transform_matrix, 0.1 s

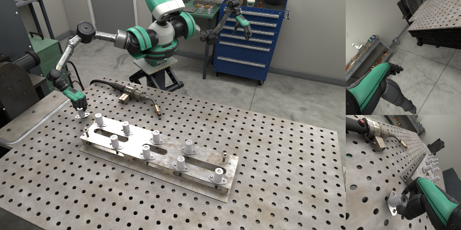R 160 -691 74, 8 -12 -99, 80 60 0, 16, tips 15 24 124, 15 66 125, 6 44 67, -10 40 60, -21 40 54. L 368 468 230, 0 0 -100, -100 0 0, 96, tips 15 12 123, 21 -106 124, 4 -106 125, -13 -107 122, -28 -104 102. Base. Camera 1273 -1040 916, -56 52 -64, 68 73 0
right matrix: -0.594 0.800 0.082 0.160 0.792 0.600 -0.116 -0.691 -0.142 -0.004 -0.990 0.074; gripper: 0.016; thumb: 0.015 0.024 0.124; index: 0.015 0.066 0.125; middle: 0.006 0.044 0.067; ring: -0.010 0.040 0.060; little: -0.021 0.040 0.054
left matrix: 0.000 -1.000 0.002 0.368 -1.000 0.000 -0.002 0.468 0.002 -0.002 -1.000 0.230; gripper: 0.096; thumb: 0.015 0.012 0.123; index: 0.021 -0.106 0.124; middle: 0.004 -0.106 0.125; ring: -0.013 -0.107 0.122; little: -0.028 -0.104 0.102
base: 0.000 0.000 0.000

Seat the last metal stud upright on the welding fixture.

right matrix: -0.594 0.800 0.082 0.161 0.792 0.600 -0.115 -0.690 -0.141 -0.003 -0.990 0.105; gripper: 0.001; thumb: 0.016 0.041 0.120; index: 0.017 0.050 0.120; middle: 0.006 0.044 0.064; ring: -0.010 0.041 0.058; little: -0.021 0.041 0.052
left matrix: 0.000 -1.000 0.003 0.368 -1.000 0.000 -0.002 0.468 0.002 -0.003 -1.000 0.230
